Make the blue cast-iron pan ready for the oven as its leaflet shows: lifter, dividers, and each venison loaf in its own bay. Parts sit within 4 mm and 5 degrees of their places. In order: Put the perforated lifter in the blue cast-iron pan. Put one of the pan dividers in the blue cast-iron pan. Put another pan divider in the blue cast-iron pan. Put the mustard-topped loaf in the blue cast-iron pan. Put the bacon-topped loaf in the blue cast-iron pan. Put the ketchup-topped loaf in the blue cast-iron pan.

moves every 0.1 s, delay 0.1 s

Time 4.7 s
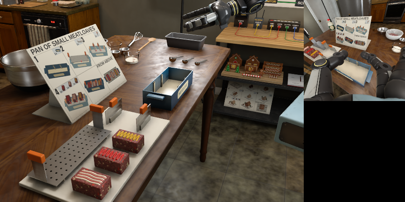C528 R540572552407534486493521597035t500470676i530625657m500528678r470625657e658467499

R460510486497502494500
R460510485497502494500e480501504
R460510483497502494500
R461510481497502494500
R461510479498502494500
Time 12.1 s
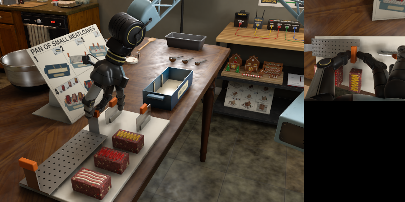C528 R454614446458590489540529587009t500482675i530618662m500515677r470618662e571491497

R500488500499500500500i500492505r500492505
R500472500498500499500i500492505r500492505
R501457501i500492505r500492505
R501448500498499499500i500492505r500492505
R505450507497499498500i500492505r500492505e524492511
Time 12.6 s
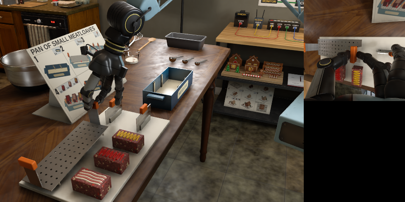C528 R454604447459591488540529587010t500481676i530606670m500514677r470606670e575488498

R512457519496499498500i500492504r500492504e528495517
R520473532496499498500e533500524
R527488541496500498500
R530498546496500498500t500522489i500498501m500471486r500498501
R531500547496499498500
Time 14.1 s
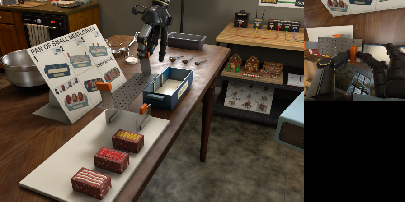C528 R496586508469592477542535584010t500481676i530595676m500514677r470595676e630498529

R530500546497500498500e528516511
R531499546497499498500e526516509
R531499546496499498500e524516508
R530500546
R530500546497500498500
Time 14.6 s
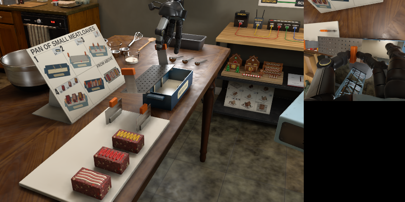C528 R513586532473592473543537582010t500481676i530595676m500514677r470595676e645505534

R530500546497500498500
R530501546497500498500t500523489m500472487
R530502546497499498500e511514506
R524509537e507513506
R515517524498500499500e504514506
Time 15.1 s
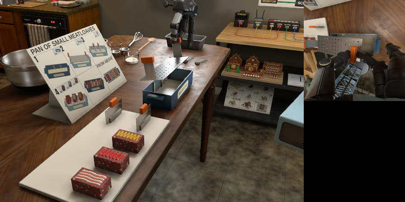C528 R530587557476592469544539581010t500481676i530595676m500514677r470595676e654513537

R507515511
R502506503
hold
hold
R495505503496499500500
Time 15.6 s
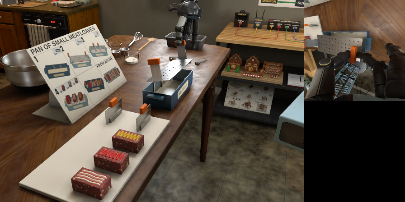C528 R535592564477592468544539581010t500481676i530595676m500514677r470595676e655517539

R492511505493498499500
R492514505494498499500
R496513503496498500500
R499514501
R499517502
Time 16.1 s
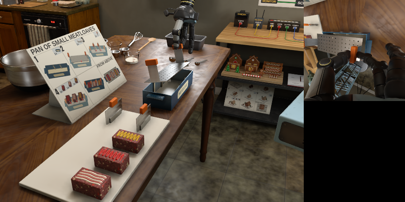C528 R532597565479590461542544579010t500481676i530595676m500514677r470595676e650523542

R500518503
R501517504
R500518503
R498519502
R498516500500501502500
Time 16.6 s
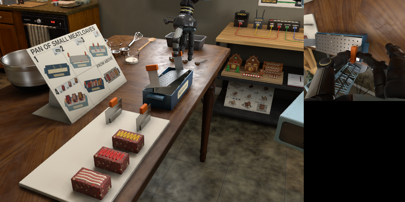C528 R532607567479590461542544579010t500481676i530595676m500514677r470595676e649529544

R501513498502501504500
R507511495505500507500
R510511494507500511500
R510511493507501512500
R509510494506501511500
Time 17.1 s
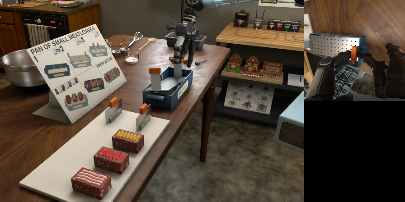C528 R533615566470590467538543582009t500483675i530595676m500515677r470595676e658532544

R506508496504500508500
R504505498502500505500
hold
R500501499
hold
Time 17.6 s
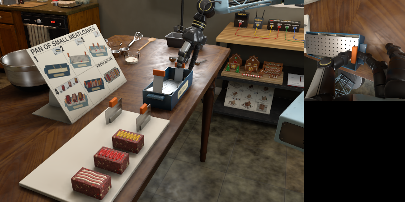C528 R536619564459588474533541585009t500483675i530595676m500515678r470595676e669535542

hold
R500492500e499492498
R500483500e500486496
R500477499e501487496
R500478500e501491497
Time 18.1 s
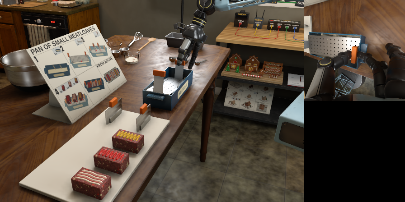C528 R536614564459588474533540585009t500483675i530595676m500516678r470595676e669532542

R500479500e501492497
R500478500e501492497
R501477500e501492497
R501478500e501494498
R500479500e501494498
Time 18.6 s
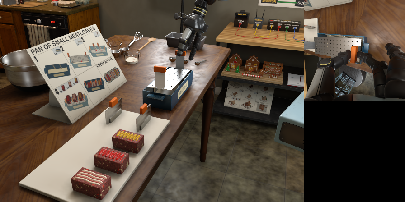C528 R536603564460588475533540585010t500482676i530595676m500515677r470595676e670526539

R499479500e500494498
R500479500e500495498
R500482500
R500488499
hold
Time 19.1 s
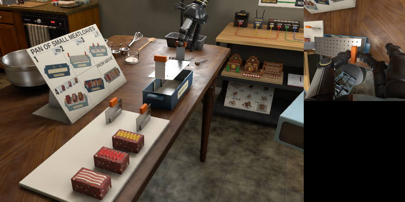C528 R536593564460588475533540585010t500482676i530595676m500515677r470595676e670521538

hold
hold
R498501500496500494500
R496502500494501488500
R493502500493502485500
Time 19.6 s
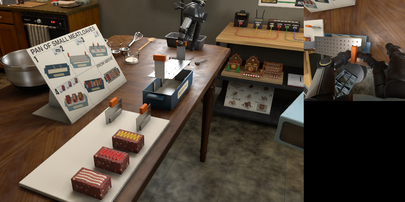C528 R535593564465589472536540584010t500482676i530595676m500515677r470595676e667521538

R496501499494502485500
R498499500496501490500
R499499500
hold
hold
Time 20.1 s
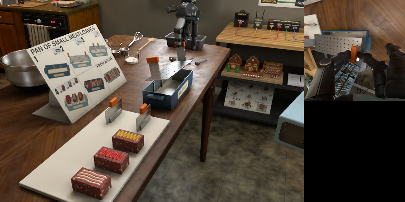C528 R534594564480592467545538581010t500482676i530595676m500515677r470595676e653517539

R496503501499498500500
R493507503498496499500
R493509503498497498500
R496509502499498499500
R499511501
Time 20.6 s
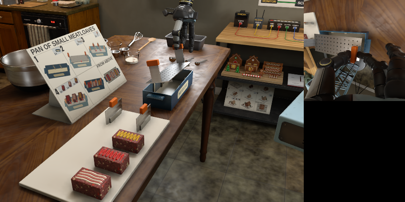C528 R532597565483592466543538582010t500482676i530595676m500515677r470595676e648520541

R500515502
R500518504
R501518504
R500518504
R498518502
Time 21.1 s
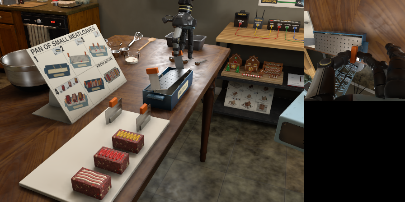C528 R532606566483592466542538582010t500482676i530595676m500515677r470595676e647525543

R498515500500500502500
R501512498502500504500
R507511496504501508500
R510511494506501511500
R511511493507500512500e540499494
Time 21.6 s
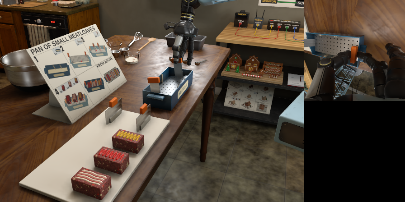C528 R533614566476593471539537584010t500482676i530595676m500515677r470595676e652528544

R510510493506500512500e536500494
R506508495504501508500e526503496
R503507498501501505500e514506499
R501506498e506507501
Re502505501
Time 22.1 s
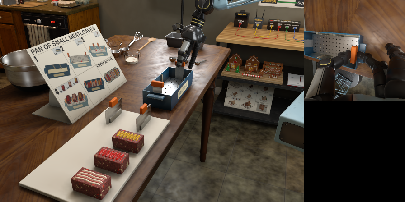C528 R536617564463591480534534588009t500482675i530595676m500515677r470595676e667528541

hold
hold
R500508496501500499500
R501511495502500498500
R501510495501500498500
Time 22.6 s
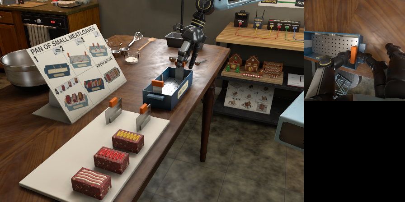C528 R536618564463591482535532588009t500482675i530595676m500514676r470595676e667527541

R500509496t500520491m500471486
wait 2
R499505496
R499502496
R499500496
R499499496
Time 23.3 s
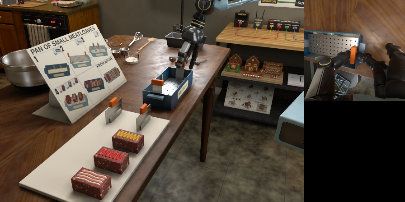C528 R536618564464592483535531588008t500482675i530595676m500513675r470595676e667526540

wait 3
R499500498
hold
hold
R500501500
R500501501
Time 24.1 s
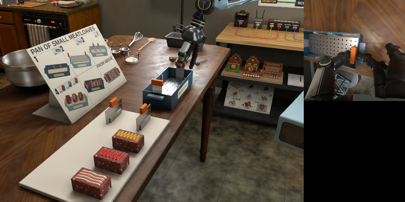C528 R536618564464592482535531588008t500482676i530595676m500513676r470595676e667525540

hold
hold
hold
R500502500500500500500t500511495m500485494
Rt500501500m500499500
Rt500499500m500501500
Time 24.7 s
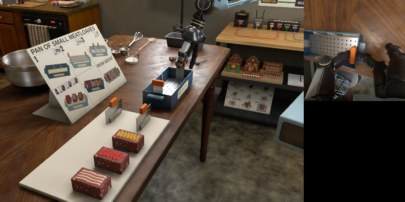C528 R536618564464592482535531589009t500481676i530595676m500513676r470595676e667526540

R499501500
R500500500t500500499m500501500
R500497500m500501500
R500488500501501500500t500496499i500502499m500505500r500502499
R500477499501503499500t500492499i500515492m500512501r500515492
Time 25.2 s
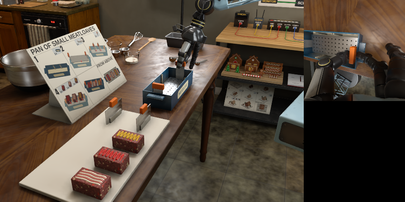C528 R536618564464592482535531588014t500478676i530595676m500515676r470595676e667526540

R500471497502508498500t500489499i500522487m500513501r500522487
R498472493503513498500t500493500i500522485m500509502r500522485
R492478480504517498500t500497500i500515489r500515489
R487485467505518498500i500509492r500509492e488457480
R484493460505517497500i500506495r500506495e482463482
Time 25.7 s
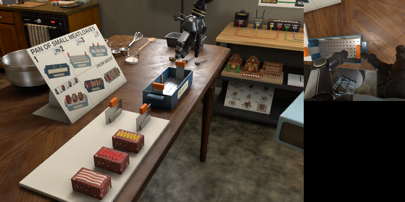C528 R535605560464593493552526582036t500469675i530618662m500528678r470618662e665509533

R483498458504517498500e473460480
R483500458504517498500
R483499457504516498500
R483499457505517497500
R483499457505518497500
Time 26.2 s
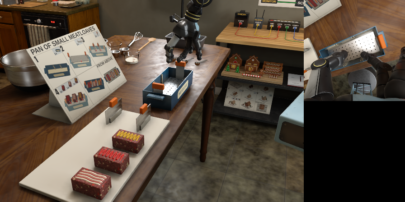C528 R526603538469594511576518563036t500469675i530625657m500528678r470624657e650486520

R482499456505517497500e451467464
R483500457504517498500e459485479
R484500458504517498500e464502497
R482500456504518497500e462515509
R481502453505519497500e456524515
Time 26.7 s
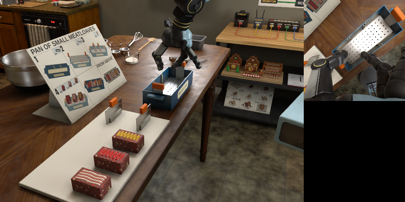C528 R517603516479594528593510536036t500469675i530624657m500528678r470624657e626473507

R480503452505519497500e450532517
R481503454505518497500e446536517
R482504458504517497500e445535510
R483505460504516497500e446524496
R485506461504515497500e446513482
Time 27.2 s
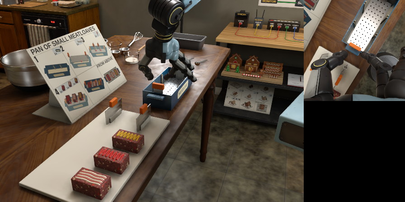C528 R506604492495592540600504504036t500469675i530624657m500528678r470624657e600488515

R485506461504515497500e448508475
R484507462505516497500e448510472
R483508462505517497500e448514470
R484509463504517498500e453515471
R486508467504515498500e460515474
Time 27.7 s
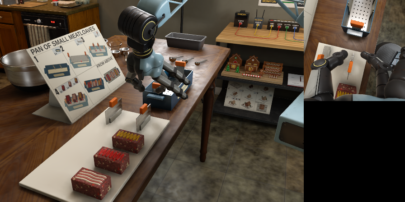C528 R498607472512588546597500474036t500469675i530624657m500528678r470624657e571495502

R491506477503510499500
R496503489
R500500498500501500500
hold
hold
